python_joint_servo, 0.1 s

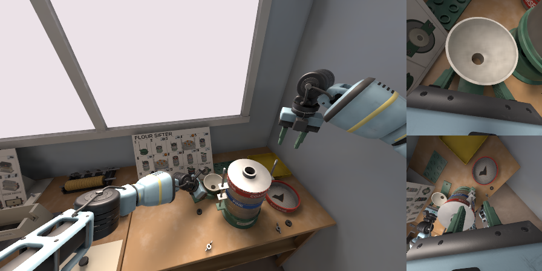R joints 98 45 -73 84 -93 106 -118, 516 -305 377, 1 0 -100, -40 -91 -1, 42. L joints 68 9 -95 49 -83 27 -36, 563 -22 17, 29 -58 -76, -89 -45 0, 76. Torso joints 513. Base. Camera 106 0 695, 82 1 -57, 1 -100 0
right.servo_j([1.704, 0.782, -1.268, 1.463, -1.617, 1.850, -2.054])
right.gripper.move(0.042)
left.servo_j([1.180, 0.151, -1.650, 0.849, -1.448, 0.470, -0.636])
left.gripper.move(0.076)
torso.move(0.513)
base.move(0.000, 0.000, 0.000)

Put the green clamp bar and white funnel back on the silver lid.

left.servo_j([1.180, 0.152, -1.650, 0.850, -1.448, 0.471, -0.636])
left.gripper.move(0.036)
